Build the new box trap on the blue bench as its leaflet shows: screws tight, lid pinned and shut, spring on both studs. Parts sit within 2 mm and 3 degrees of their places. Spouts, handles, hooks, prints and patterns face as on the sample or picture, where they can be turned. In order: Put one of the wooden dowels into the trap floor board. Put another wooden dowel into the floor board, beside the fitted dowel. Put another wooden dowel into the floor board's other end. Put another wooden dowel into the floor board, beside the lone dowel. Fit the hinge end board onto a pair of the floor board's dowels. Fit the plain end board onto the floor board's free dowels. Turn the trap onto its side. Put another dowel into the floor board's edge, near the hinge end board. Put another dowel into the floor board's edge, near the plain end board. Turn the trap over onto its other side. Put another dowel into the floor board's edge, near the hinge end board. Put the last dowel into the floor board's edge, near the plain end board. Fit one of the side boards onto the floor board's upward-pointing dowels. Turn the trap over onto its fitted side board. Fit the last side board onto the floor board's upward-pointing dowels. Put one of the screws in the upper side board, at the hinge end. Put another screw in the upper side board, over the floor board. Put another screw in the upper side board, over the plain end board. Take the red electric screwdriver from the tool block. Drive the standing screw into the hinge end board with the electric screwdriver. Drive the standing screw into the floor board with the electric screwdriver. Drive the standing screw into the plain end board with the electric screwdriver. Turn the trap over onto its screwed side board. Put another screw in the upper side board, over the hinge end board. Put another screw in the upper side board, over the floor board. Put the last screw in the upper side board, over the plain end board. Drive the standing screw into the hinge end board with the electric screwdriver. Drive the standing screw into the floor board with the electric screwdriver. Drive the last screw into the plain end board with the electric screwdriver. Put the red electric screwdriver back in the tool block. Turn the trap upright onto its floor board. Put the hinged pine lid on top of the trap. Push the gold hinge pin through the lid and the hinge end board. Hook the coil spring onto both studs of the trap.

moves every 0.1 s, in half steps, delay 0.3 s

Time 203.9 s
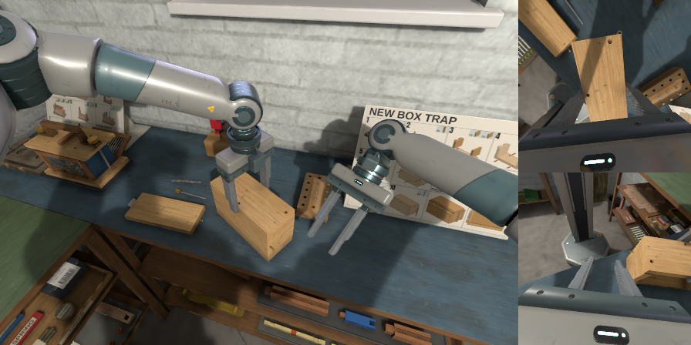C545 R526633327447571454434499575050e596578281 L486630359500600500575500566093e410531342

L497498497
L497498497500500500516
hold
hold
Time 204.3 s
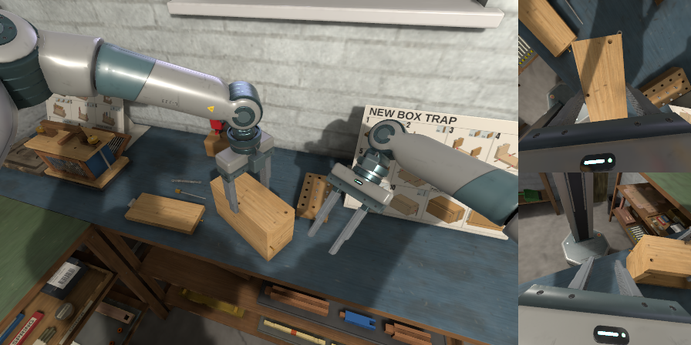C545 R526634327447571454434499575050e596578281 L486630359500600500575500566093e409531341

hold
hold
hold
R500502513504502492469 L499484498
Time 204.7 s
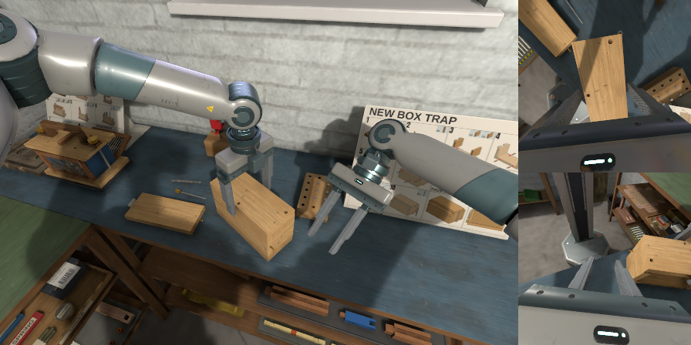C545 R526633327447571454434499575050e597577280 L486630359499600500575501566109e409531341

R503508533509506484500 L499466498
R508516569518510466500 L492448496
R513524603526514453500e443454551 L479442494
R516528636535520442500e424440563 L449444487
R521530656544524435500e414438565 L418452483
